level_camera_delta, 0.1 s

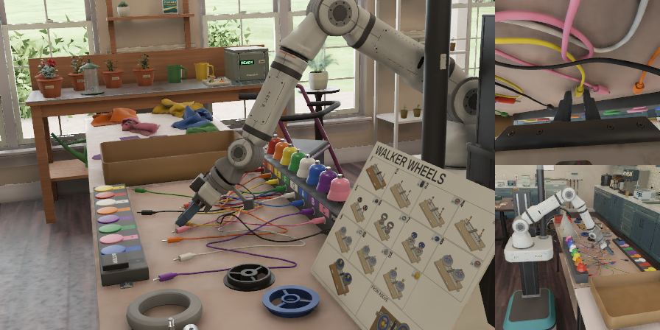R -176 485 1349, -71 70 8, -10 1 -99, 19. Base. Camera 1302, -1 26 97, 100 4 0

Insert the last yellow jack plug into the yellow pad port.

R507499500 B500500500
